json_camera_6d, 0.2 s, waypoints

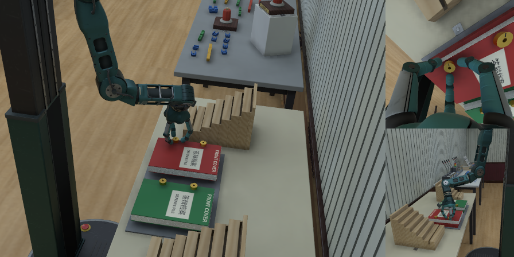R -65 36 1838, -6 82 57, 33 56 -76, 37, tips 0 -27 152, 23 13 152, -23 13 152. Base. Camera 1900, 6 -82 -57
{"arm": {"position": [-0.065, 0.036, 1.838], "rotation": [0.941, -0.143, 0.308, 0.333, 0.555, -0.762], "gripper": 0.037, "thumb": [0.000, -0.027, 0.152], "index": [0.023, 0.013, 0.152], "middle": [-0.023, 0.013, 0.152]}, "base": [0.000, 0.000, 0.000]}

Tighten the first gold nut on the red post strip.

{"arm": {"position": [-0.065, 0.009, 1.820], "rotation": [0.941, -0.143, 0.308, 0.334, 0.555, -0.762], "gripper": 0.059, "thumb": [0.000, -0.038, 0.152], "index": [0.033, 0.019, 0.152], "middle": [-0.033, 0.019, 0.152]}, "base": [0.000, 0.000, 0.000]}
